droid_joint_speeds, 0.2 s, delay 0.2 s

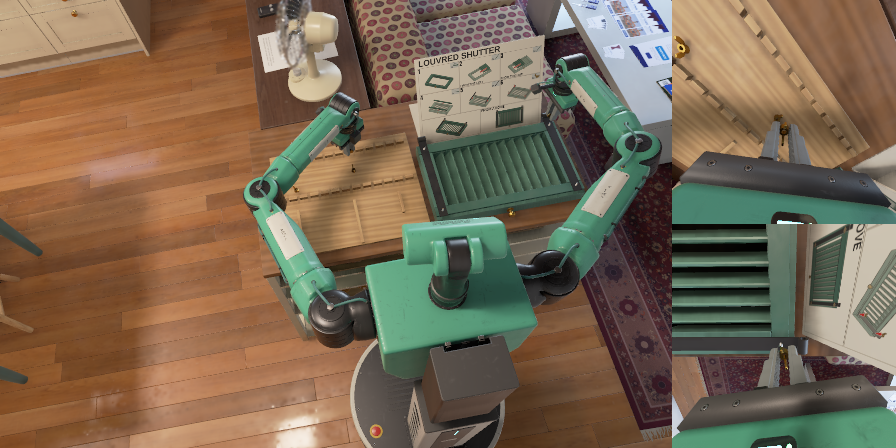R joints 97 53 -110 58 -78 80 -97, 696 -554 103, 0 2 -100, 99 17 0, 13. L joints 84 22 -86 70 -95 90 87, 712 117 103, -1 0 -100, 63 -78 -1, 14. Torso joints 611. Base. Camera -295 193 1504, 47 1 -88, -16 -98 -10

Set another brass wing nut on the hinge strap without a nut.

[0.00, 0.00, 0.00, 0.01, 0.00, 0.00, 0.01, 1.00, 0.01, -0.53, -0.01, -0.34, -0.03, -0.02, 0.27, 1.00, 0.000, 0.000, 0.000, 0.00]
